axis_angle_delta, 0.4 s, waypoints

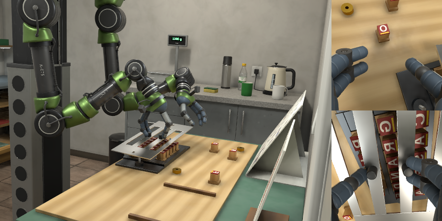R 434 -31 109, 2 15 -99, -99 11 0, 50, tips 0 -34 145, 12 34 147, -12 33 146. L 515 200 116, 61 -27 -75, -35 -93 6, 50, tips 0 34 145, 12 -33 146, -12 -33 146. Base. Camera 937 -1173 442, -37 91 -19, 92 39 5

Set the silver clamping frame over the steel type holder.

right position: -0.6 3.1 -0.1; rotation: 0.14 0.02 0.99 6.2; gripper: 3.5; thumb: 0.0 0.8 -0.1; index: 0.0 -0.6 -0.1; middle: 0.0 -0.6 -0.1
left position: -7.9 1.6 -0.1; rotation: -0.49 0.77 0.41 49.5; gripper: 5.0; thumb: 0.0 0.0 0.0; index: 0.0 0.0 0.0; middle: 0.0 0.0 0.0
base: 0.0 0.0 0.0
